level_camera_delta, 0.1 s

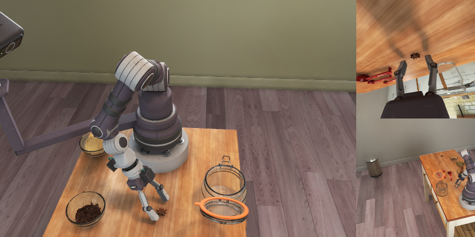R -56 619 449, 44 88 -18, 39 0 92, 46. Camera 647, -1 62 78, 100 2 0

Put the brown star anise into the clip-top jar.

R501511500500500500500
